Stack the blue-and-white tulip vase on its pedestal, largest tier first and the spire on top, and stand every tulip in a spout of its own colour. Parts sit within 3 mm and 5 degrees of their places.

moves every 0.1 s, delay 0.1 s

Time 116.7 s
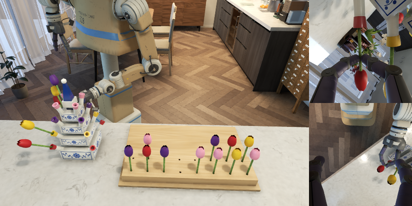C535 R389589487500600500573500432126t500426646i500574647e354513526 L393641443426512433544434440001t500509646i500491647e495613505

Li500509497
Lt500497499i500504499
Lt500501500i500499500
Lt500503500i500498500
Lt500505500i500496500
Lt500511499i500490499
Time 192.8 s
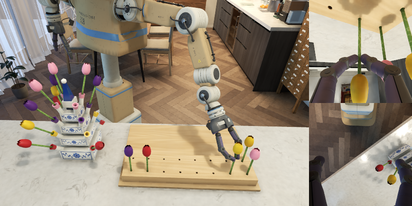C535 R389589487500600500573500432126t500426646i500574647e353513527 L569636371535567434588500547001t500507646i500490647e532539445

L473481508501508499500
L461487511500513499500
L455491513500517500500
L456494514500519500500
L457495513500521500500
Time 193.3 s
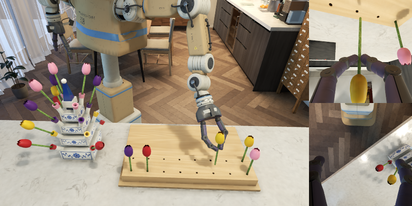C535 R389589487500600500573500432126t500426646i500574647e353513527 L549630375519567429597498525001t500507646i500490647e533529447

L458496514499521500500
L456496515498521501500
L455495516497520501500
L453494517497520501500
L452494519496520501500
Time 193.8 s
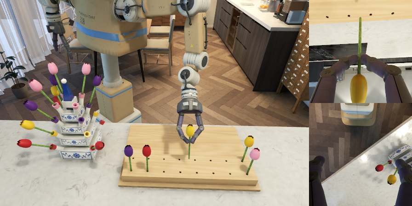C535 R389589487500600500573500432126t500426646i500574647e354513527 L526628382493565424599499489001t500507646i500490647e533527448

L451493521495520502500
L451492523494520502500
L452492525494520502500
L451491527493519503500
L451490529492519504500
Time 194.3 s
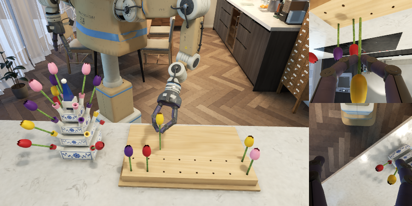C535 R389589487500600500573500432126t500426646i500574647e354513527 L500624394465557426590499456001t500507646i500490647e533531447

L452490530491518504500
L455490532491517504500
L455489534490517505500
L458489536490517505500
L459488538489517506500
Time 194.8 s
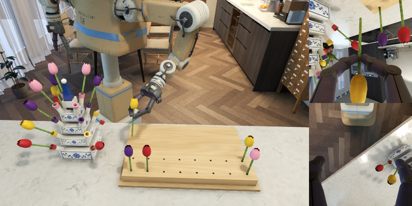C535 R389589487500600500573500432126t500426646i500574647e354513527 L475619410439542433573496432001t500507646i500490647e533541445

L461488539489516507500
L462488541488515507500
L464489542488514507500
L468490542490512507500
L472491540492509506500e499528508
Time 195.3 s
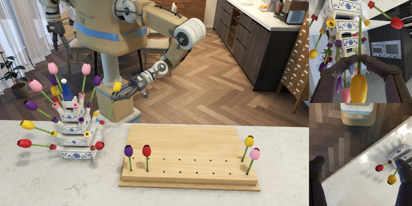C535 R389589487500600500573500432126t500426646i500574647e354513527 L456613430420522444555488417001t500507646i500490647e531557445

L477493535494506504500e502523511
L484496526496504502500
L488501514
L492505503
L496505500
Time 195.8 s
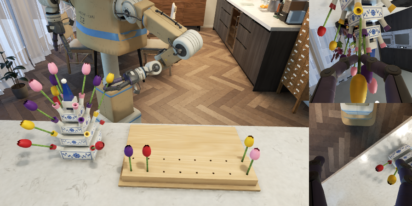C535 R389589487500600500573500432126t500426646i500574647e354513527 L447613441416515448550485415001t500507646i500490647e531567449

hold
hold
Lt500495498i500511495
hold
hold
L499501500502502501500
